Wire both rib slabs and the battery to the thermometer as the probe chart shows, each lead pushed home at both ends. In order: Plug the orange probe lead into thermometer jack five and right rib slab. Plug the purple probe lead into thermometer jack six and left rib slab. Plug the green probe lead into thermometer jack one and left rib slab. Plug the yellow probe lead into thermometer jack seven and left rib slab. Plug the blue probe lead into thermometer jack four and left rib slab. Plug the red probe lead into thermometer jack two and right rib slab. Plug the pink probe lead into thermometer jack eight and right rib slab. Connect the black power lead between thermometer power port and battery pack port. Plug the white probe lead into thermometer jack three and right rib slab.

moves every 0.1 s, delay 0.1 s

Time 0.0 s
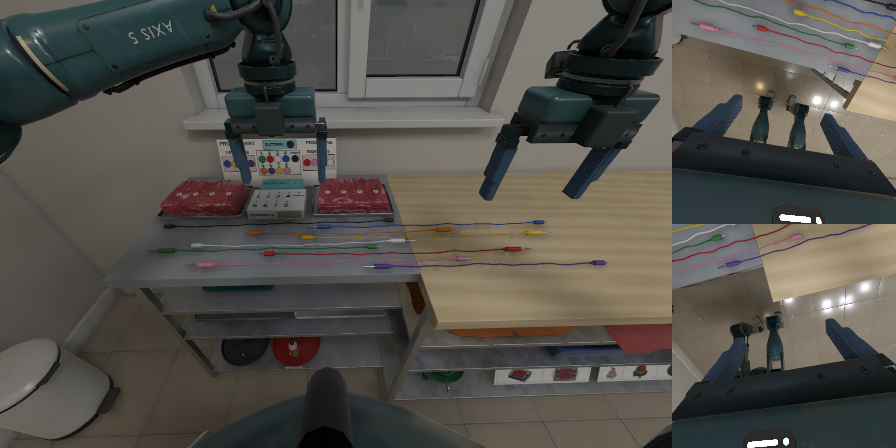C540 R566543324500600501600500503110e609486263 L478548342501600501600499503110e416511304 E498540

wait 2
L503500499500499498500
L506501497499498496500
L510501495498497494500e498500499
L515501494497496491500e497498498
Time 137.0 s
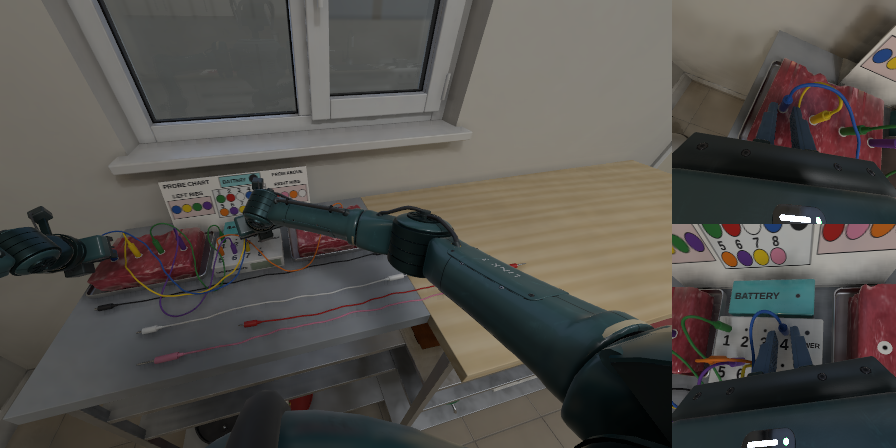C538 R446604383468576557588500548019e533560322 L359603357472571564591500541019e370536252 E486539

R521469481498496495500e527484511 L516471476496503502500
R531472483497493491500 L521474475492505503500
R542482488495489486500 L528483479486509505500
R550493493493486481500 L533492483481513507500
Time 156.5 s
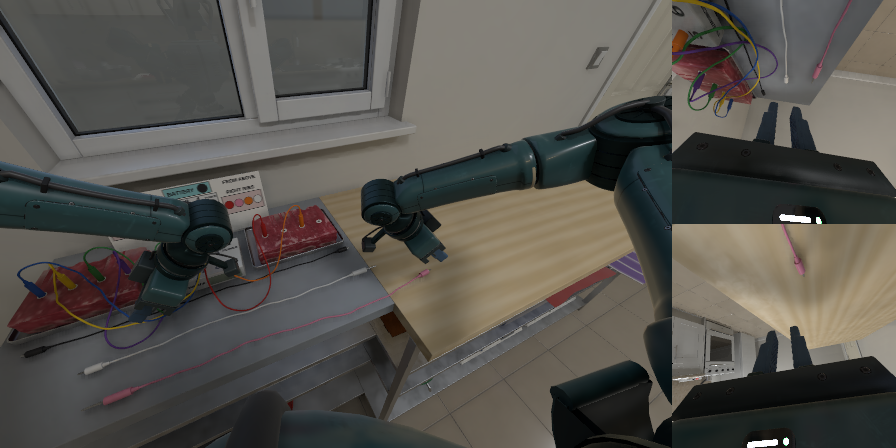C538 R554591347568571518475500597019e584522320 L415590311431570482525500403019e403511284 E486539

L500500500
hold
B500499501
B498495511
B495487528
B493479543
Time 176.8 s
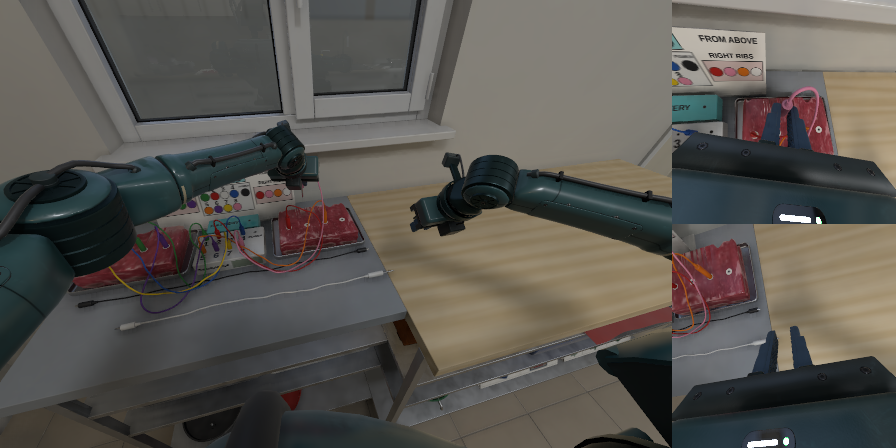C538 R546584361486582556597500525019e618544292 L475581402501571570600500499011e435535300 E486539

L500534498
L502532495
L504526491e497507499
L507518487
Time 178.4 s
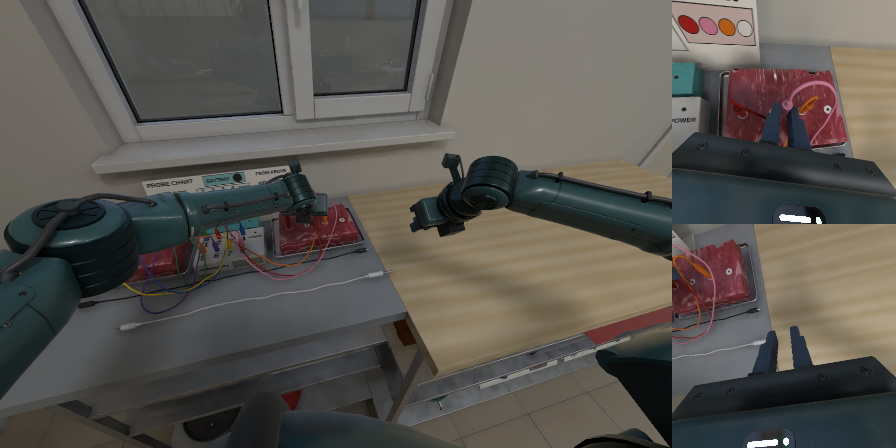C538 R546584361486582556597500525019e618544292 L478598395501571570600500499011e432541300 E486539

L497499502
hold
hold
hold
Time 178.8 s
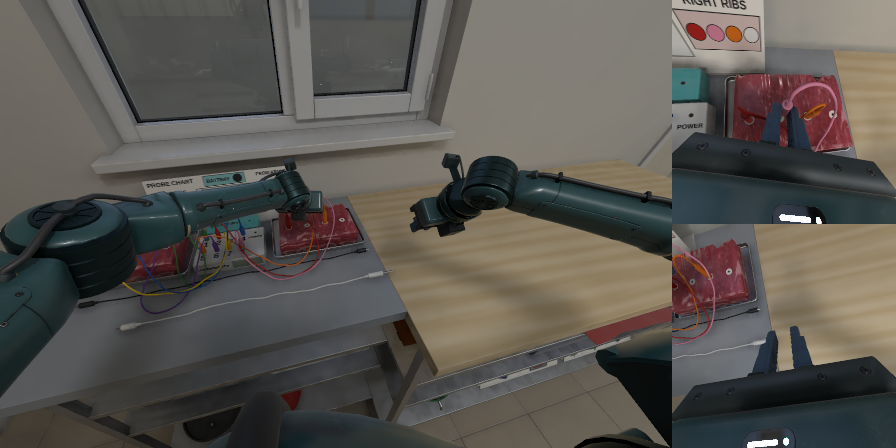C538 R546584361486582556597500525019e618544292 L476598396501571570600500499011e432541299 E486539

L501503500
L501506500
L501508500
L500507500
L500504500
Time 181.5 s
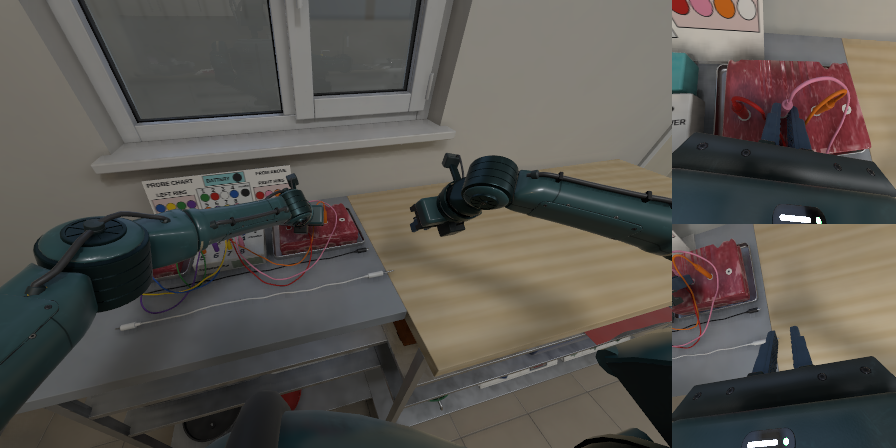C538 R546584361486582556597500525019e618544292 L477608396501571570600500499016e435547299 E486539

hold
hold
hold
R494503501498496495500 L500495496
R488506503495491489500 L500489490
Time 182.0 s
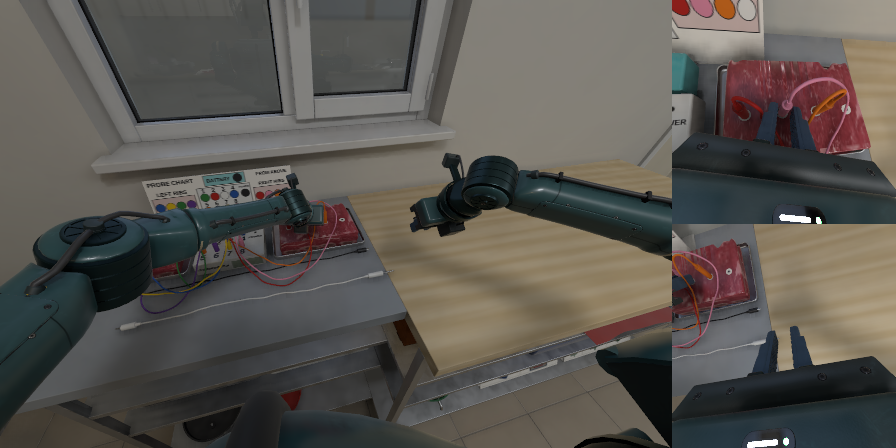C538 R545585361487583555596498527019e617545294 L477607395501571570600501499019e433546299 E486539

R482509504493487484500 L498481483
R478510505492484481500 L497475476499501500500
R476511505492482479500 L490473472497502503500
R476511506491481478500 L480475470493504506500
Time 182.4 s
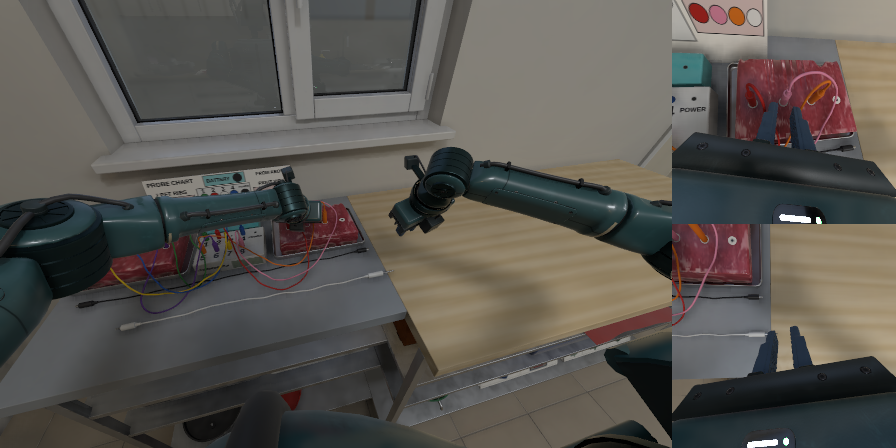C538 R536589364499590543584477549019e604547308 L475597386501572569600502497019e422538298 E486539

R476511506491481477500 L466484471488507510500e471472490
R476511506491481478500e455496529 L455494472485510514500e472475488
R476510507492481478500 L446501473482512516500e473482487
R476509507492481478500 L441504474480513518500e475486486
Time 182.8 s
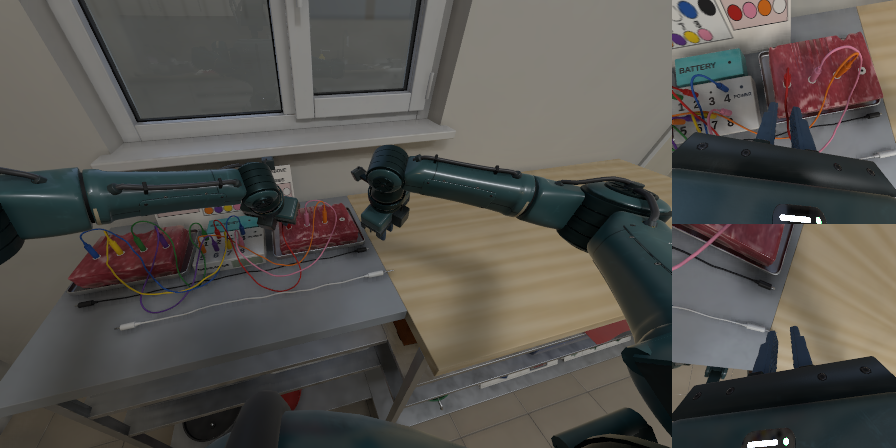C538 R526593366520592533555462574019e585546321 L457592374494584554597519482019e410527292 E486539

R476509507491481478500 L439505475479513518500
R476509508491481478500 L439504475479513518500
R476509508492481478500 L439504475480513518500
R476510508492481478500 L438505475480513518500e487495491
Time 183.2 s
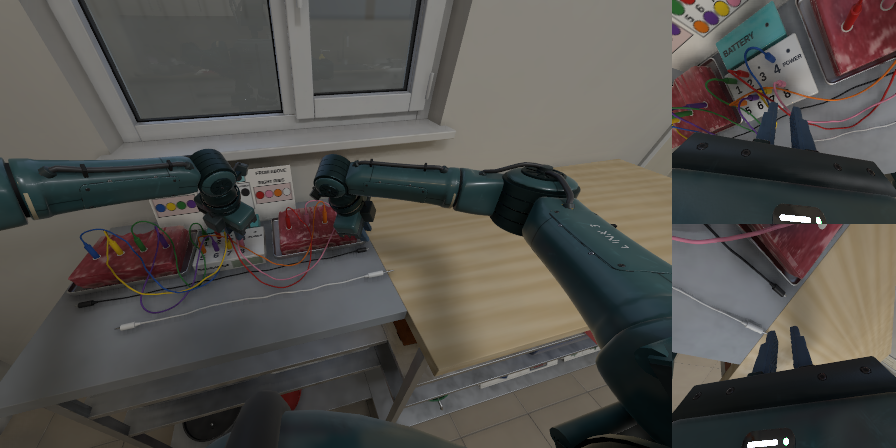C538 R515597370542586530518460590019e563545327 L431594363478593531583534456019e401524287 E486539

R477511508492482479500 L438506475481512518500e489493491
R479514508492483480500 L439507476482512517500
R484520506493486484500 L440508476482511516500
R489525504495489488500 L439508476482511516500
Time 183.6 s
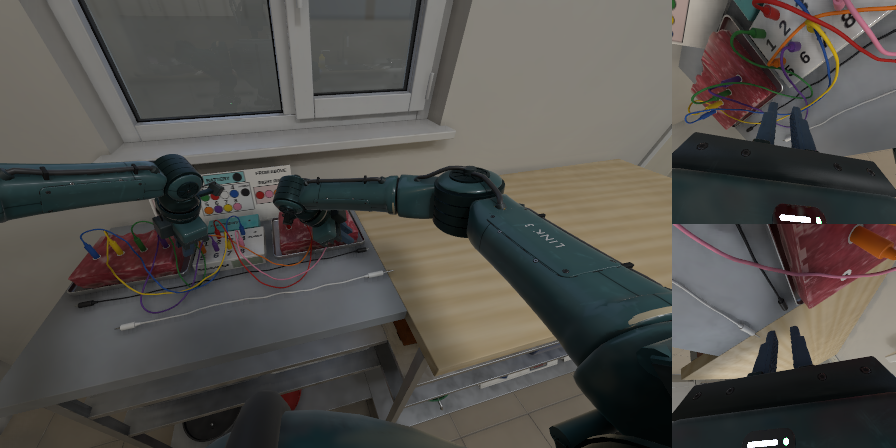C538 R506604373558575532485471595019e542547327 L405597353459590511564538433019e396523283 E486539

R494525502497492492500 L440508477483511516500
R498519500499496496500 L441508478483511516500e487509490
R500511500 L444510479484511515500e485517490
L450513481486510514500e487518491
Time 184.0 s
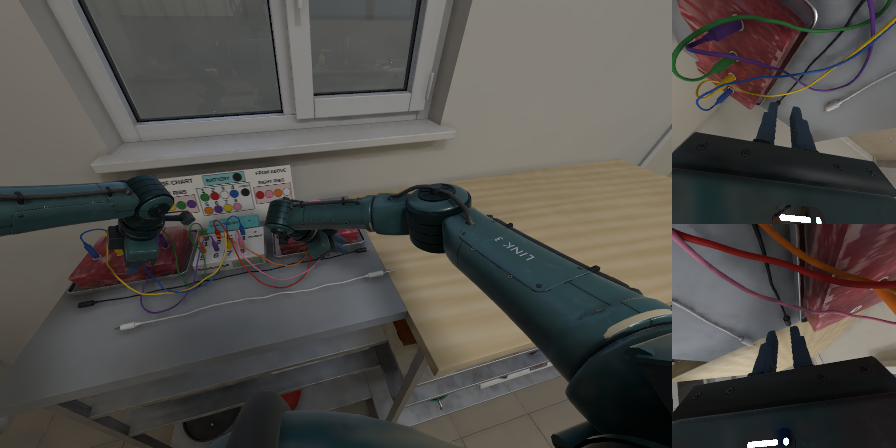C538 R505612374562571534476476594019e536552325 L379601343439579498543531415019e389528279 E486539

L461520485489507511500e492521495
L475524491493505507500e496521498
L487523496496503504500
L495518498
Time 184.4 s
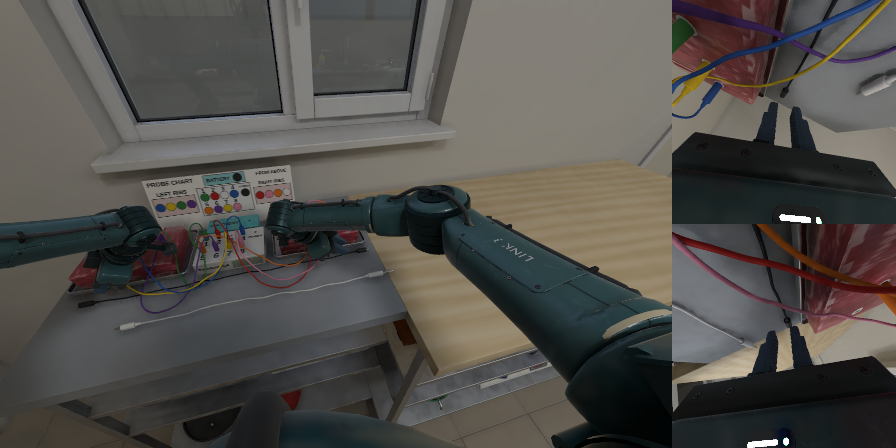C538 R505612374562571534476475594019e537552325 L367610338430571494532524408019e387536278 E486539

L500510500
hold
hold
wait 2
R507502503500500500496 L493502498500501500500
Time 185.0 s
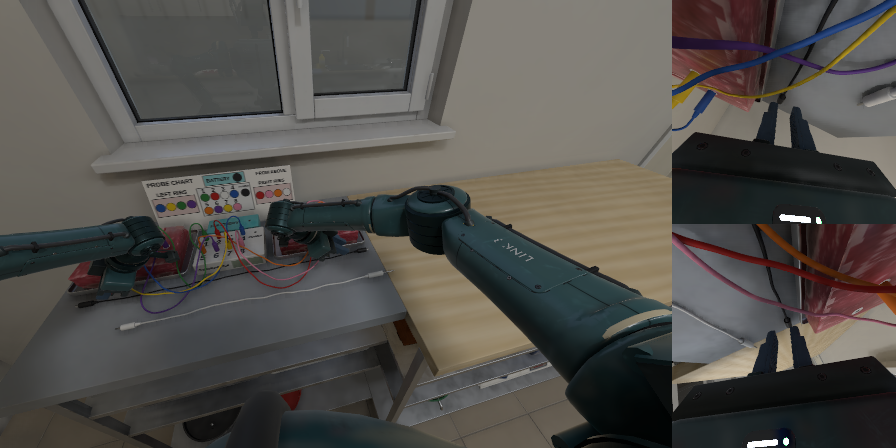C538 R505612374561571534476475594019e537552325 L366613338430571494532524408019e388538278 E486539

R515505507 L486504496500502500500
R522508510 L480507495500503500500
R524509511 L477508496500504500500e488510486
R521510511 L477509496500504500500e489510487
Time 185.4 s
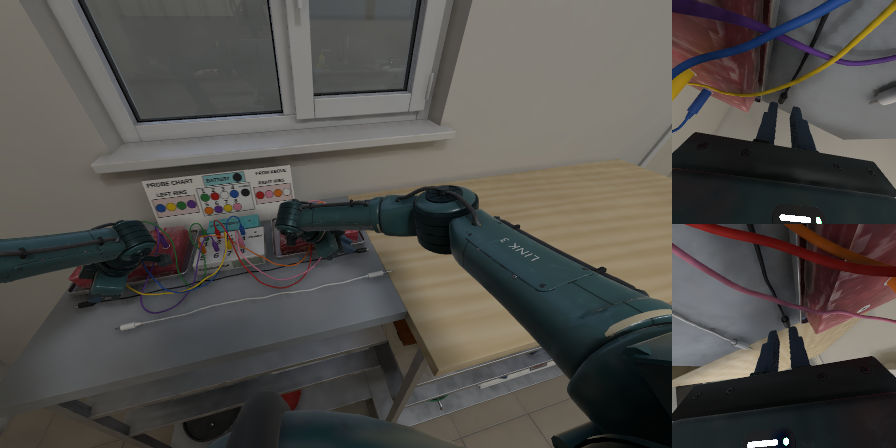C538 R512615377562571534476475594015e543553326 L360615337429571496529524407019e384540274 E486539

R516511509 L481510497501504500495
R509511506 L487509500
R504510503 L492509502
R501508502 L497508504
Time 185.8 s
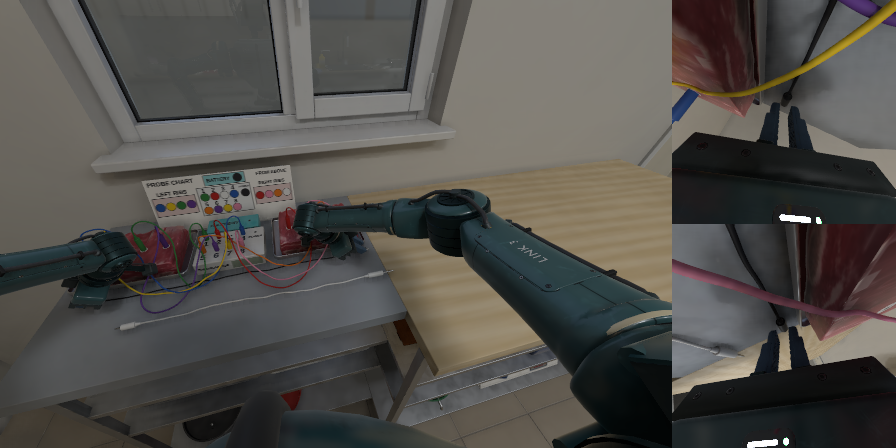C538 R518619380562571534476476594015e545555326 L352619336429571500525525406014e382542272 E486539

R500506501 L499506503
R499504500 L499505502
R499504500 L500505502
hold
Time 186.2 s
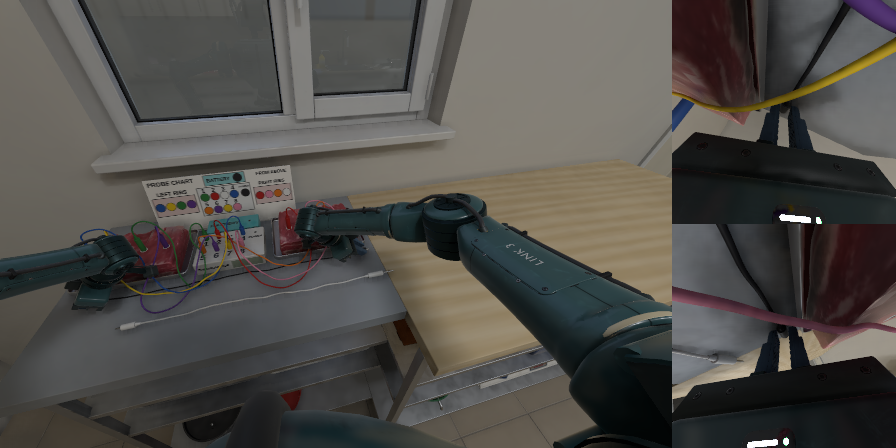C538 R518621381562571534476475594015e544556326 L352622337429571500525525406014e384544274 E486539

L500504501
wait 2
R499503500 L500502501
R499501500499499500485 L500501501500500499486
hold
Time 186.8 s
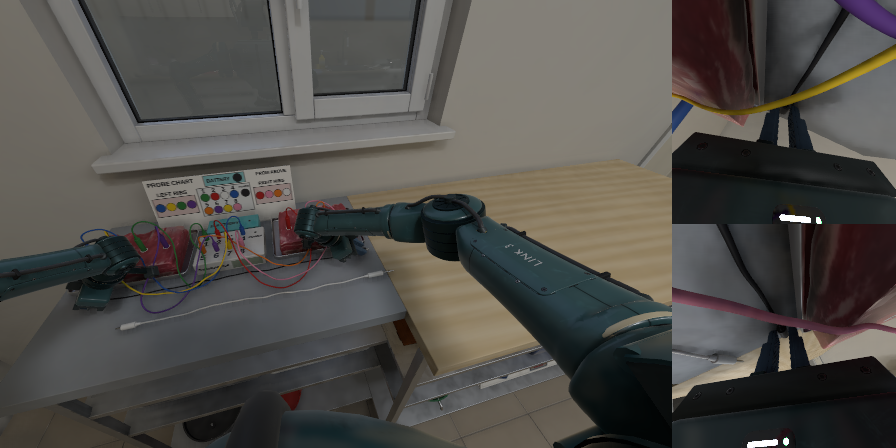C538 R518621381562571534476476594015e544556326 L352621337429570499525524406013e384544274 E486539

R499501501500500501500
hold
R500501500
hold
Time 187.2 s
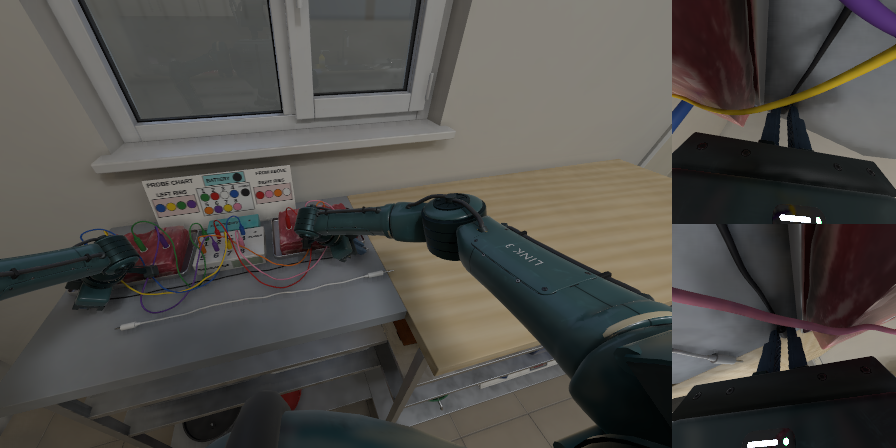C538 R518621381562571534476476594011e544556325 L352621337429571499525524406011e384544274 E486539

hold
hold
R500500500 L500500501
R499496499 L501496500
R499491496e504491502 L503491498
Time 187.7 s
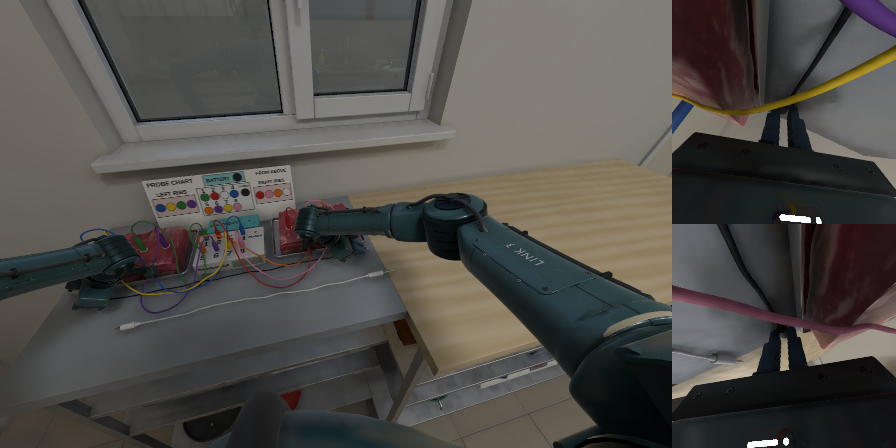C538 R518620380561571534475476594011e545555325 L352621337429571499525524406011e383543273 E486539

R501486488 L505486490
R503484479 L507484481
R506485469 L509485471
R508486460e524491502 L511487463
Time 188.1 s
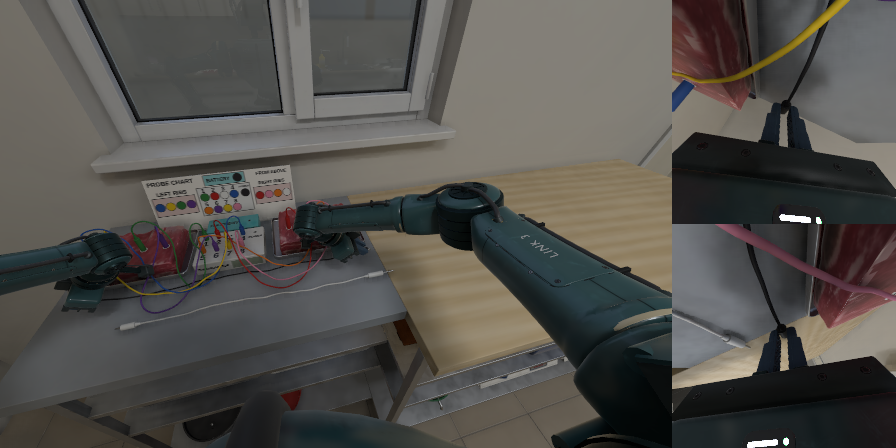C538 R519614372561571535475476594011e552551327 L355615329430571500525525406011e378538266 E486539

R509487457501501500500e521483502 L514488460501500500500
R509488458502501501500e512474503 L518488462503500500500
R506490466507501503500e509474502 L525490471508499501500e489493477
R503491476512501505500e506480501 L533491483514498501500e494497487
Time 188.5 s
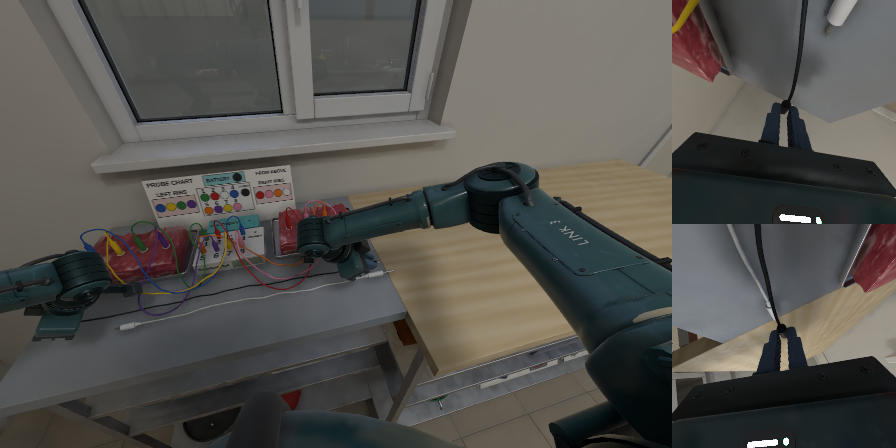C538 R522609354559571539476469592011e559542328 L363609314429570505525531408011e371534254 E486539

R499493488518502509500e501480501 L543493496521498501500e500500500
R496494497523502513500e500486500 L550494505526498500500
R493495502524503515500e503496500 L554494510527497497500
R493495503523504517500e505503500 L556494511528496494500
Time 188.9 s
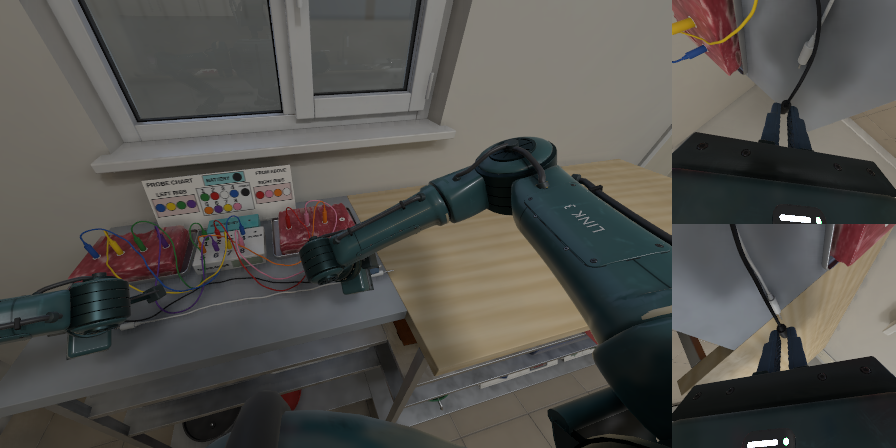C538 R521606352549565559487439578011e560536328 L384606315429565527528561426011e372536257 E486539

R492494503521505520500e508503500 L558494512528495492500
R492494502519506522500 L559495512526494489500
R492495501517507524500 L560496512525493486500
R493495501515508525500 L560496511523492484500
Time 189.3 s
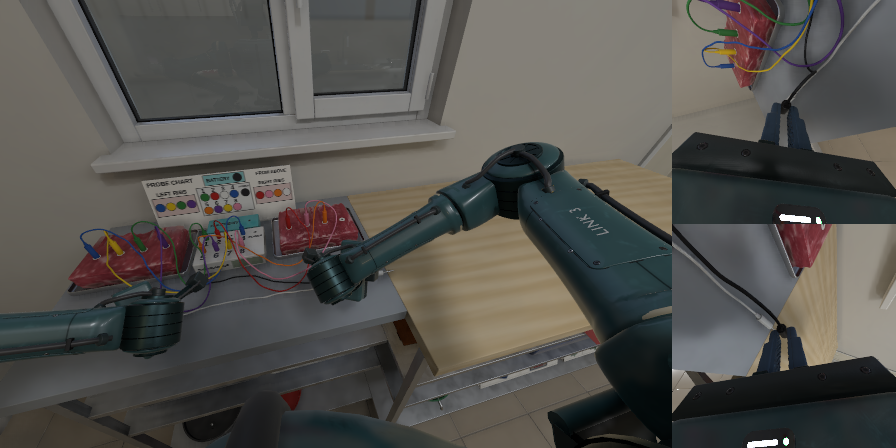C538 R517603352535559573517419557011e564539327 L410604320436561547545579458011e380543269 E486539

R492495501511508526500 L559496510521491482500
R492496500508509528500 L559496511519491480500e528519526
R492498500505509528500 L557497512517492478500e527517522
R491499499503509528500 L554497513515493476500e525518516
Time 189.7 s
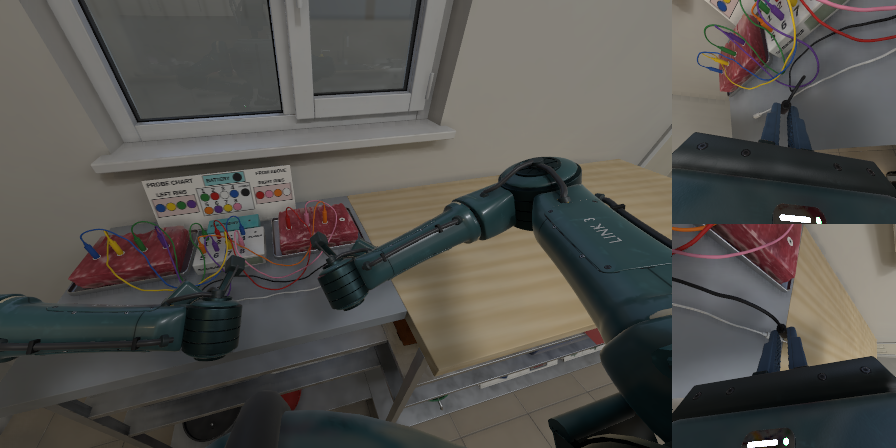C538 R514602352520560577556428541011e571543326 L436602325448563557571569488011e392552281 E486539

R491498499500508529500 L548497519513493474500e519516510
R490498499498507529500 L541497528512494474500e513513506
R490499499496506529500 L533498537511495473500e506511501
R490499499495505529500 L525499543509496472500e501510497
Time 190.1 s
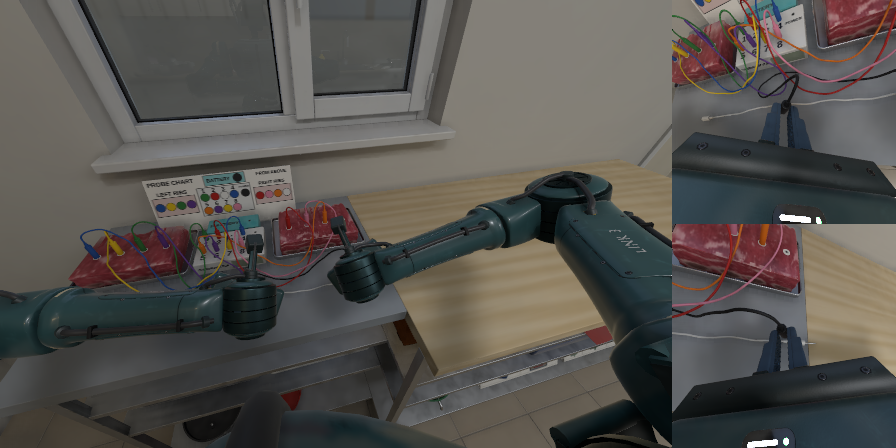C538 R509601352501567574585460534011e581547322 L454601336467569565593537507011e399559284 E486539

R491499498494503527500 L517499546508498474500e497508495
R492499498495502523500 L509499547507499478500e496506495
R494498499496501517500 L497499548505500484500e497503496
R496499500497501512500e513507491 L486500550503500490500e498499499
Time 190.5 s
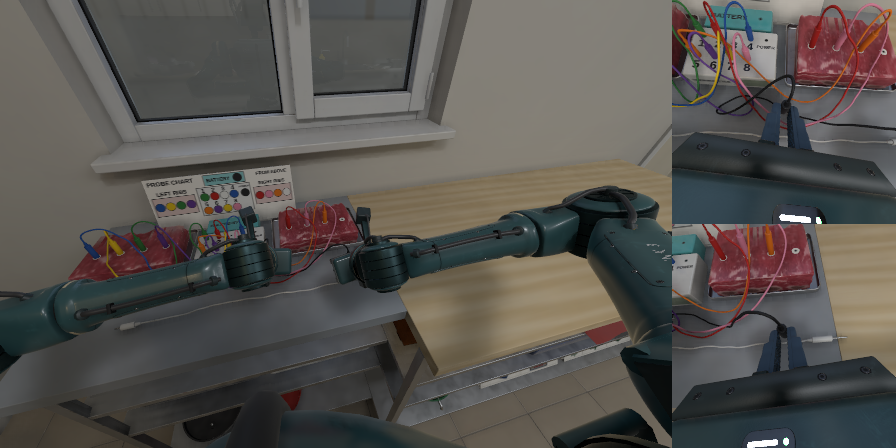C538 R506601351480569569594494533011e591549317 L459601356488570571599505512011e399561282 E486539

L476502551502500495500e499496501
L470502550e502494504
L468504548e505495505
L472506542e508496507
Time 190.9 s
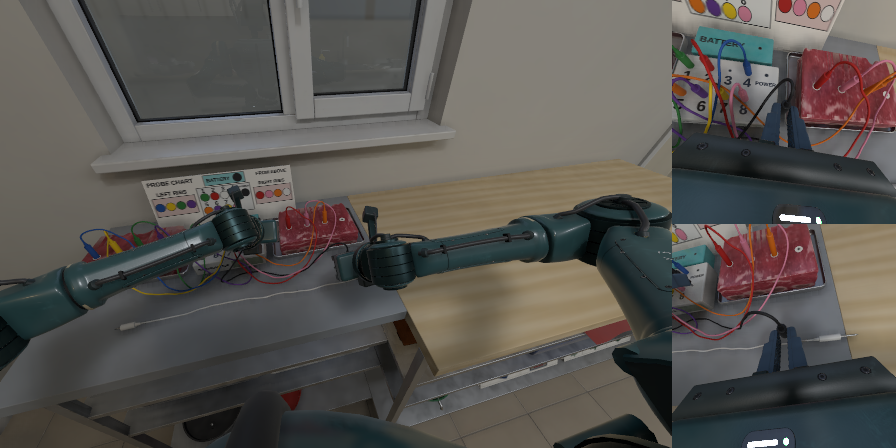C538 R506600351477569569595500532011e593551316 L448602378492569572599500512011e401560284 E486539

L477507534
L482508525501501501500
L487507517
L493506509
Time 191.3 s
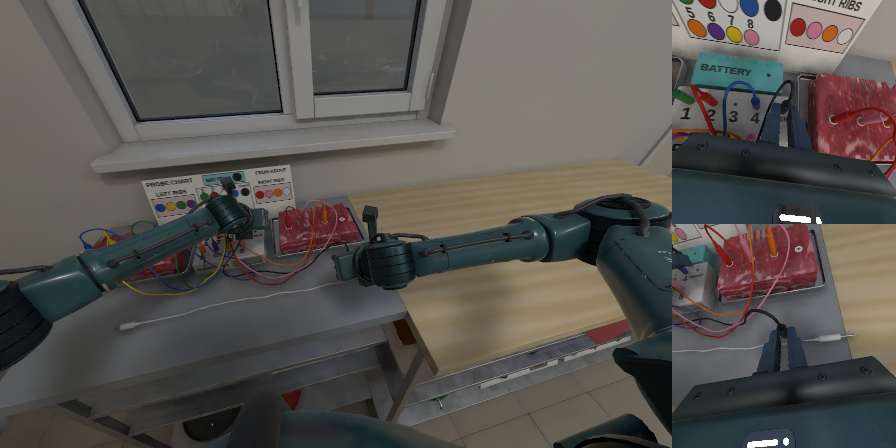C538 R506600351477569569595500533011e593550316 L440605389492569572599500512011e404559287 E486539

L496503504
hold
hold
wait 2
L499503500
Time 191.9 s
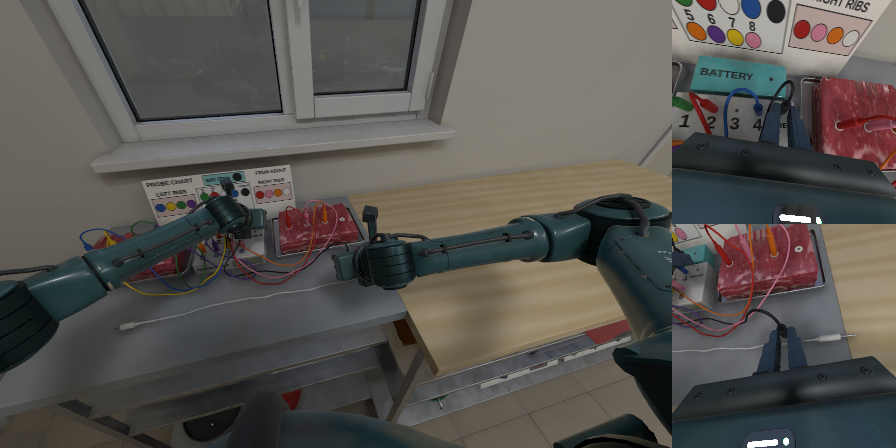C538 R506600351477569569595500533011e593550316 L439606390492569572599500511011e405560287 E486539

L498506499
L499507499
L499506500
L500506500
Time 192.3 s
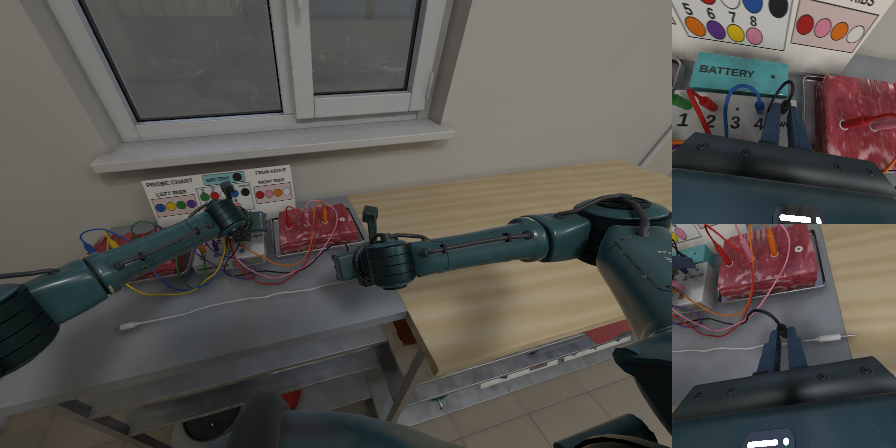C538 R506600351477569569595500533011e593550316 L439609390492569572599500511011e405561287 E486539

L499506500
L499505500
R500500500
hold
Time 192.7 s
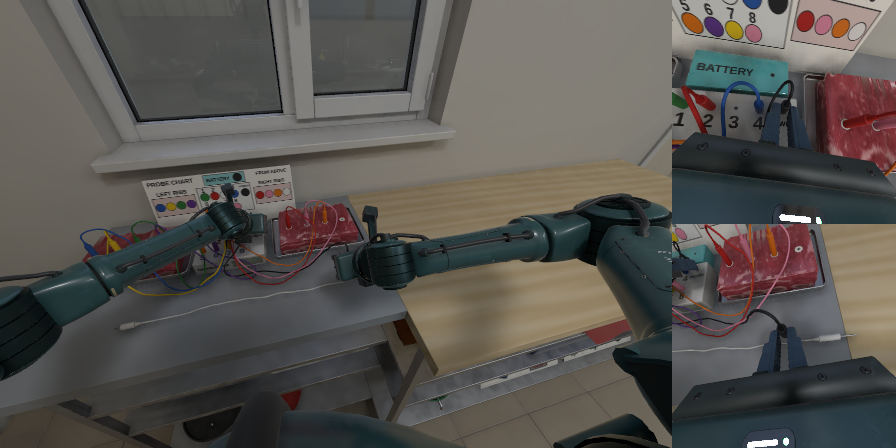C538 R506600351477569569595500533011e593550316 L439610390492568573599500511011e405562287 E486539

hold
L499509500
L499514500
L499514499
hold
